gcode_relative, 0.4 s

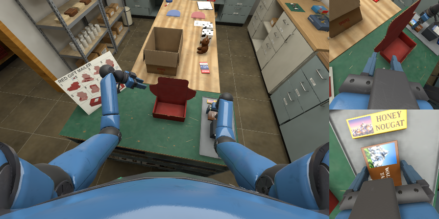R 586 -375 19, 14 -4 -99, -23 -97 0, 94. L 657 138 255, 30 -65 -70, -90 -44 2, 42. Base. Head 0 58. Camera 100 0 849, 53 0 -85, 0 -100 0

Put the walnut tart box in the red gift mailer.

T1 G91 G1 X0.5 Y0.0 Z0.5 A0.0 B0.0 C0.0 S53.7
